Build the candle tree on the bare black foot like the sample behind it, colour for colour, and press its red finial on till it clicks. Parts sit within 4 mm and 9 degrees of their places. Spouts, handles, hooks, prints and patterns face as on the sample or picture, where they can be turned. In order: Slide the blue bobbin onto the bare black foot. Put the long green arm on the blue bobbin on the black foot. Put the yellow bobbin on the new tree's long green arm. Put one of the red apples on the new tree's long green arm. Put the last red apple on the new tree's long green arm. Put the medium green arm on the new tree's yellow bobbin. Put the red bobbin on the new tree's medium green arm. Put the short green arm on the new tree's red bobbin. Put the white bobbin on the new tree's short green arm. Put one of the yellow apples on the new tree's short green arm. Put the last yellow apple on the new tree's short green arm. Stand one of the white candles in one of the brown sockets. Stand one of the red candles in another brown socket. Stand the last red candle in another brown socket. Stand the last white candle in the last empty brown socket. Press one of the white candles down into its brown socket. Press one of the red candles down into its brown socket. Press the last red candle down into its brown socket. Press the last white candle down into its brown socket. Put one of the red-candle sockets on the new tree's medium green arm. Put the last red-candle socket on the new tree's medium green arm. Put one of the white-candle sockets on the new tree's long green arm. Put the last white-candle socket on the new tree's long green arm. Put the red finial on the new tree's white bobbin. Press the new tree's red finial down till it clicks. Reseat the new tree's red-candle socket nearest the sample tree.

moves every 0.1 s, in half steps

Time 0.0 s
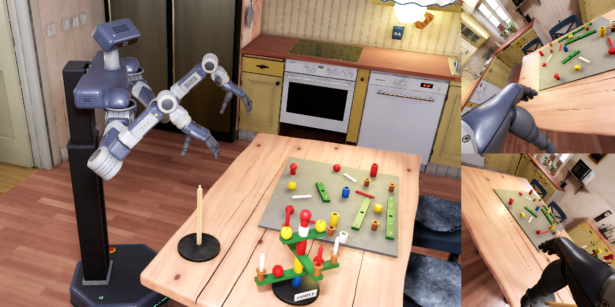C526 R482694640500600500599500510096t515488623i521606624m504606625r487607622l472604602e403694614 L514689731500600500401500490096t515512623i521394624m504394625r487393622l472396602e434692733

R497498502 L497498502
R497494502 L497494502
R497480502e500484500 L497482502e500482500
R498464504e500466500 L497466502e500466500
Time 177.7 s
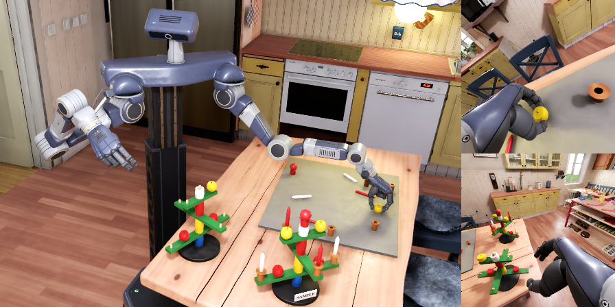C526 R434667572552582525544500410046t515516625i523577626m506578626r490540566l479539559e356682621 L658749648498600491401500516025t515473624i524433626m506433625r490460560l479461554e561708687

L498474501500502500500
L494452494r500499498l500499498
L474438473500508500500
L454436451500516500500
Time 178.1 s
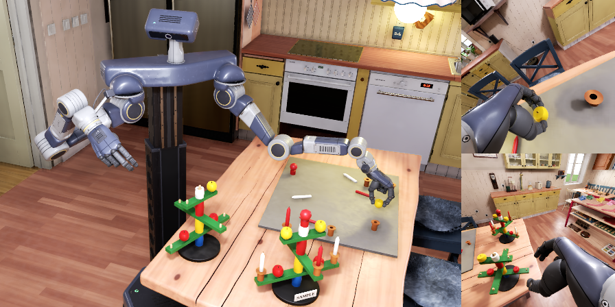C526 R434667572552582525544500410046t515516625i523577626m506578626r490540566l479539559e356682621 L656741646498600491402500519025t515473624i524433626m506433625r490460557l479460552e560707685

L442440439500518500500r500499499l500499499
L435444436500520500500
L432448434500520500500
L432452434500522500500r499498499
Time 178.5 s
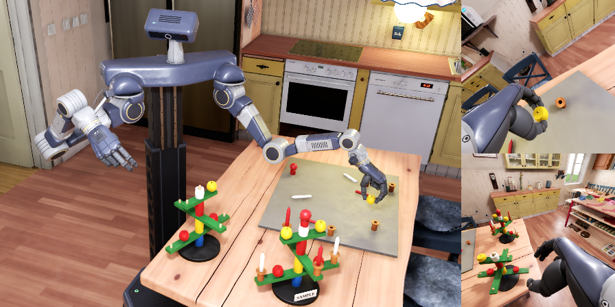C526 R434667572552582525544500410046t515516625i523577626m506578626r490540566l479539559e356682621 L642728631498600492406501533025t515473624i524433626m506433625r490459557l478459551e556708680

L429454438498522501500
L428454439498522501500
L426456440500522500500
L424456441500522500500
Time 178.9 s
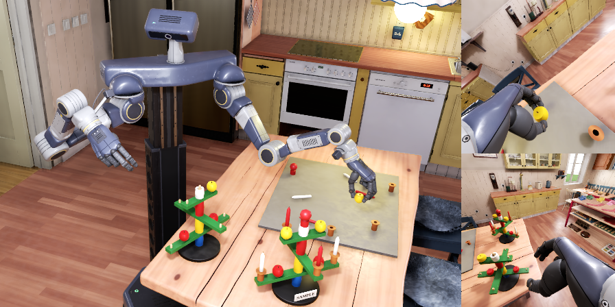C526 R434667572552582525544500410046t515516625i523577626m506578626r490540566l479539559e356682621 L625718617497600492413501548025t515473624i524433626m506433625r490457556l478459551e552708674

L422456442498522501500
L421456443498524501500
L418458447500524500500
L417460448500522500500
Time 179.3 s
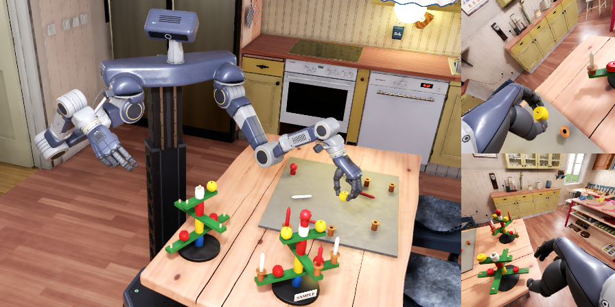C526 R434667572552582525544500410046t515516625i523577626m506578626r490540566l479539559e356682621 L607709604496600493423501563025t515473624i524433626m506433625r490457556l478459551e548707669

L416460450498522501500
L415460453498524501500
L412462455500524500500
L411464458500524500500
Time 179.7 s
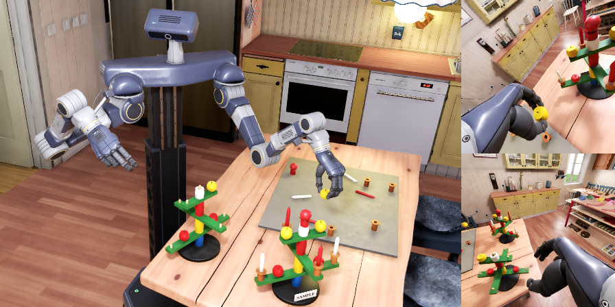C526 R434667572552582525544500410046t515516625i523577626m506578626r490540566l479539559e356682621 L591701594495600493433502574025t515473624i524433626m506433625r490457556l478459551e543704662

L410464459498524501500
L409464462498524501500
L406466466500524500500
L406466468500524500500
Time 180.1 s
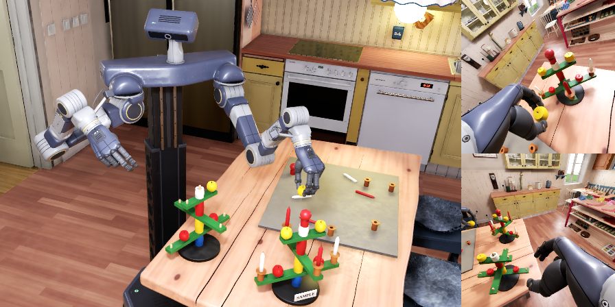C526 R434667572552582525544500410046t515516625i523577626m506578626r490540566l479539559e356682621 L567693584494600494450502587025t515473624i524433626m506433625r490457556l478459551e538701656

L405468471499524503500
L403470472499524503500
L403474475498524501500
L400474479498524501500
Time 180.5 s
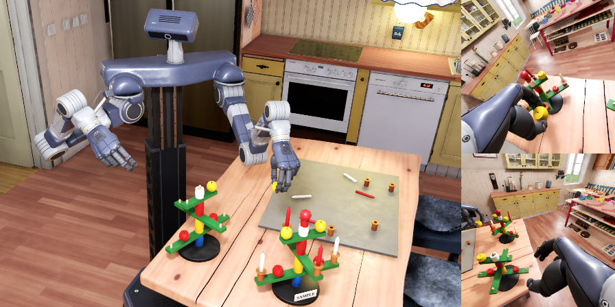C526 R433667572552582525544500410046t515516625i523577626m506578626r490540566l479539559e356682621 L545686577492600495467502594025t515473624i524433626m506433625r490457556l478459551e531697651

L400476481500524500500
L399478484500524500500
L398480487498524501500
L397484488498524501500
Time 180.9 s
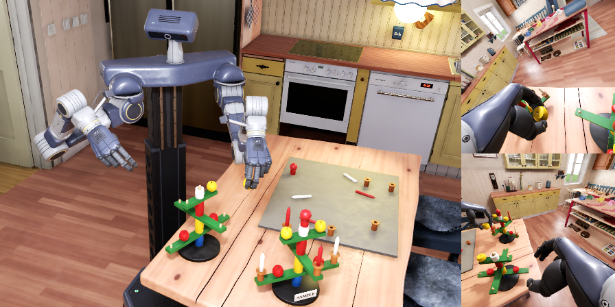C526 R433667572552582525544500410046t515516625i523577626m506578626r490540566l479539559e356682621 L522682573491600496485502599025t515473624i524433626m506433625r490457556l478459551e522693647

L396488491498524501500
L396494495500522500500
L396502498500522500500
L398512499498522501500
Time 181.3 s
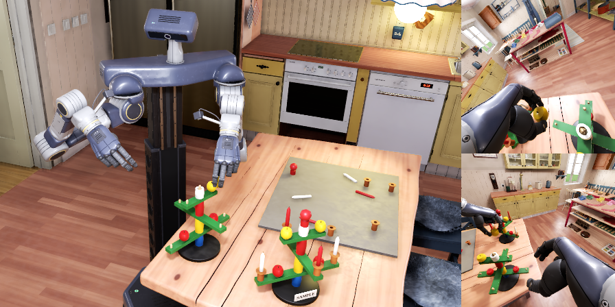C526 R433667572552582525544500410046t515516625i523577626m506578626r490540566l479539559e356682621 L499681571491600498503502600025t515473624i524433626m506433625r490457556l478459551e513692645

L408530500498520501500
L425546504498518501500
L454548505499512503500
L482540504
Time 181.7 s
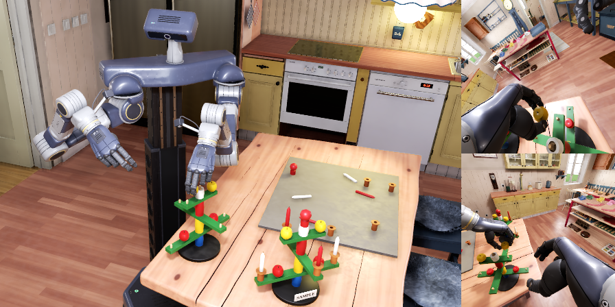C526 R433667572552582525544500410046t515516625i523577626m506578626r490540566l479539559e356682621 L482689571490599498516503599025t515473624i524433626m506433625r490457556l478459551e506697647

L496522505
hold
hold
hold
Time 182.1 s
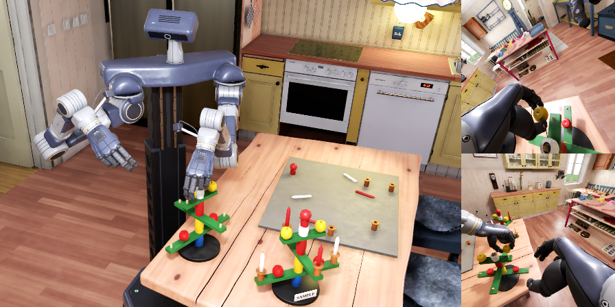C526 R434667572552582525544500410046t515516625i523577626m506578626r490540566l479539559e356682621 L481692571490599498516503599025t515473624i524433626m506433625r490457556l478459551e506699648

hold
hold
L505498504
hold
L504500502
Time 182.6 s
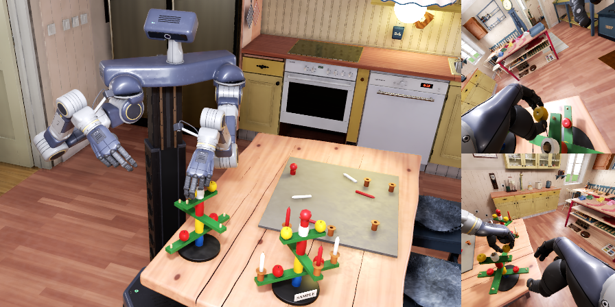C526 R433667572552582525544500410046t515516625i523577626m506578626r490540566l479539559e356682621 L482692571489599499516503599025t515473624i524433626m506433625r490457556l478459551e506699648

hold
hold
L488504514
L474510523502500499500
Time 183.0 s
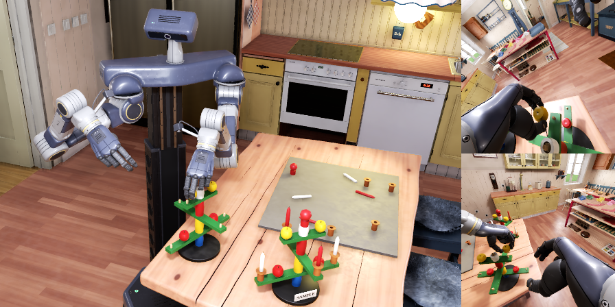C526 R434667572552582525544500410046t515516625i523577626m506578626r490540566l479539559e356682621 L481693572489599499516503599025t515473624i524433626m506433625r490457556l478459551e506700648

L479512520
L492512510
L499510505
L501506502
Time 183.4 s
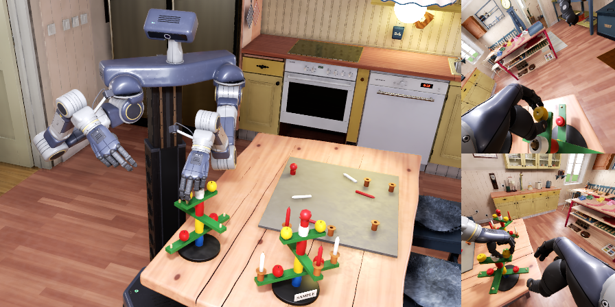C526 R433667572552582525544500410046t515516625i523577626m506578626r490540566l479539559e356682621 L478696574490599499516502599025t515473624i524433626m506433625r490457556l478459551e505703650

L501506502t501479493i498512496m500511496
L499508503502500499500
L499506503503500498500
L499504503504500495500
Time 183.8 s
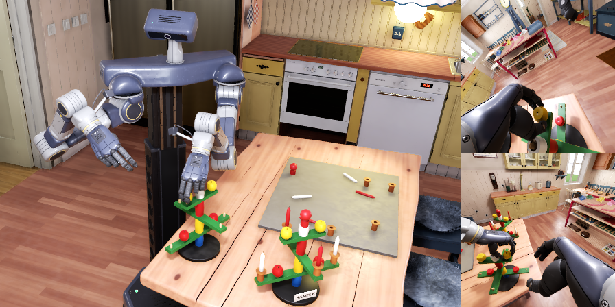C526 R433667572552582525544500410046t515516625i523577626m506578626r490540566l479539559e356682621 L477697574491600501516501599025t514474624i524434625m506433625r490457556l478459551e505703650

L501506502506500494500
L501508502507500496500
L502514503
L502518503502500499500
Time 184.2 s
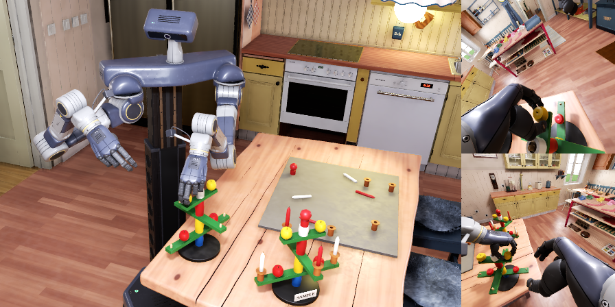C526 R433667572552582525544500410046t515516625i523577626m506578626r490540566l479539559e356682621 L477699574494600504516497599025t514473624i524434625m506433625r490457556l478459551e504701649

L503512505498500501500
L504500507495500503500
L504494507494500506500
L504494507494500506500
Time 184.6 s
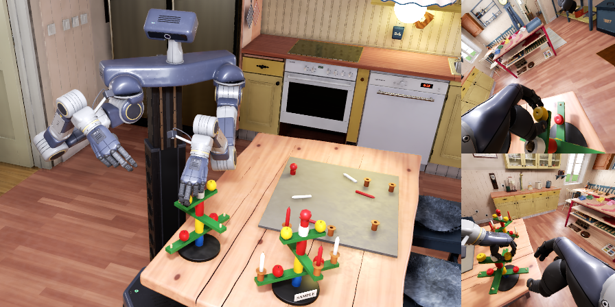C526 R433667572552582525544500410046t515516625i523577626m506578626r490540566l479539559e356682621 L477700574492600502516500599025t514473624i524434625m506433625r490457556l478459551e505704651

hold
hold
hold
Lt501484496i499509498m500508498
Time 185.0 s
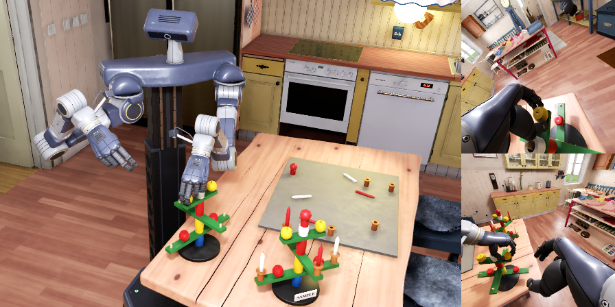C526 R433667572552582525544500410046t515516625i523577626m506578626r490540566l479539559e356682621 L478699574490600500516502599025t514473624i524434625m506433625r490457556l478459551e505704651

Lt500494499i500503499m500503499
Lt500501500i500499500m500499500
Lt500502500i499498500m500498500
Lt500503500i499497500m500497500
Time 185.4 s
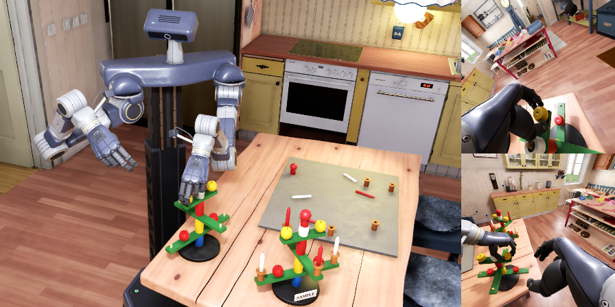C526 R433667572552582525544500410046t515516625i523577626m506578626r490540566l479539559e356682621 L478699574490600500516501599029t514475624i524432625m506431626r490457556l478459551e505704651

hold
hold
Lm500499500r500501502l500501501
Lr500501504l500501504
Lt501500500i500499500l501502504
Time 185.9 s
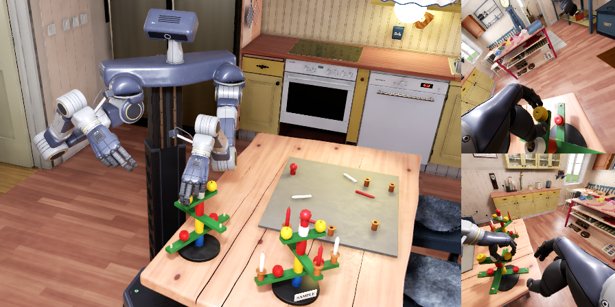C526 R433667572552582525544500410046t515516625i523577626m506578626r490540566l479539559e356682621 L478699574490600500516501599033t514477624i524430625m506429626r490458559l478460553e505704651

Lr500501506l500500504
Ll500500502
Lr500501505l500500502
L502494503
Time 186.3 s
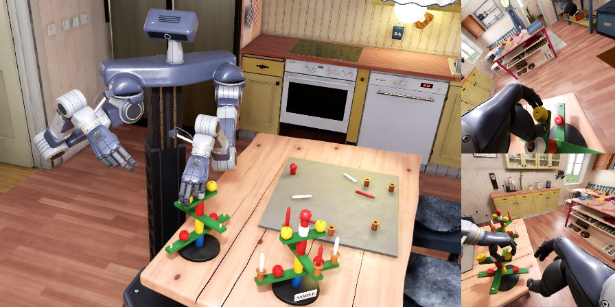C526 R433667572552582525544500410046t515516625i523577626m506578626r490540566l479539559e356682621 L478699574490600500516501599034t515477624i524429625m506429626r490460565l478460557e505704651

L504478502l501500502
L505460504
L505454504l501500502
L505458504
